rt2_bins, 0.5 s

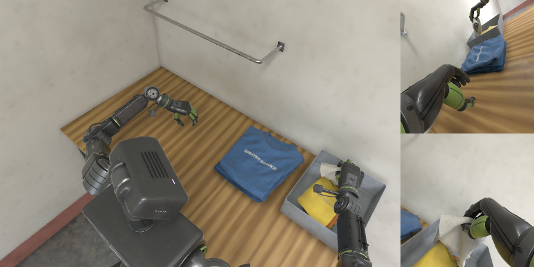R 701 -314 1023, 61 26 -75, 75 14 65, 7, tips 17 39 123, 21 61 125, 4 61 125, -12 57 122, -27 58 109. L 518 323 976, 16 -23 -96, -55 78 -28, 40, tips 15 -20 124, 21 -75 125, 4 -75 126, -13 -75 122, -27 -77 109. Base. Camera -87 -292 1924, 48 43 -76, 66 -75 0

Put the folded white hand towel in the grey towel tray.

0 107 121 125 124 139 110 255 128 128 128 128 128 128 128 128 128 128 128 128 128 127 128 128 128 128 128 128 128 148 128 128 128 128 128 128 128 128 128 128 128 128 128 128 128 128 128 128
